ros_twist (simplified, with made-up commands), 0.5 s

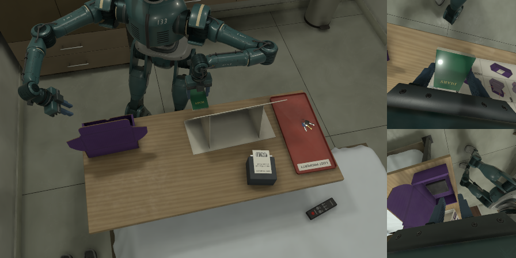R 530 -246 1009, -27 42 -87, -89 -44 7, 30. L 298 271 992, 3 2 -100, -43 90 1, 74. Base. Camera 1222 417 2283, -50 -8 -86, -23 97 4

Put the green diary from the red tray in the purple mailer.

right_twist: {linear: {x: 0.000, y: 0.000, z: 0.000}, angular: {x: 0.00, y: 0.00, z: 0.00}}
right_gripper: {position: 0.030}
left_twist: {linear: {x: 0.118, y: -0.255, z: -0.025}, angular: {x: 0.03, y: -0.09, z: 0.00}}
left_gripper: {position: 0.064}
cmd_vel: {linear: {x: 0.000, y: 0.000}, angular: {z: 0.000}}
